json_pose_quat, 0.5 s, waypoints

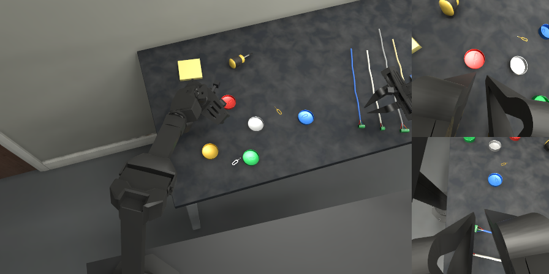R 409 -251 919, 5 57 -82, 96 19 19, 16. L 538 159 876, 23 -47 -85, -89 -46 1, 16. Camera 56 298 1804, 38 -8 -92, -22 -98 -1
{"right": {"position": [0.409, -0.251, 0.919], "rotation": [0.161, -0.585, -0.754, -0.251], "gripper": 0.016}, "left": {"position": [0.538, 0.159, 0.876], "rotation": [0.146, 0.825, -0.497, 0.228], "gripper": 0.016}}

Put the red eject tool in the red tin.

{"left": {"position": [0.512, 0.187, 0.896], "rotation": [0.159, 0.821, -0.489, 0.246]}}
